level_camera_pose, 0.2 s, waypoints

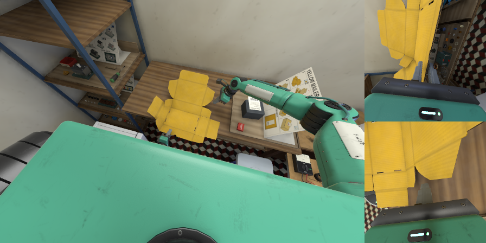R 228 676 523, -40 91 11, 27 1 96, 0. L -82 753 329, 29 36 89, -12 93 -34, 16. Base. Head 15 61. Camera 777, 0 88 48, 100 0 0
R557669381460591511527501596000 L479688332529536589488593466016 B500500500 E500500

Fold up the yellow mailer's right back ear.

L480688332530536588488593466001
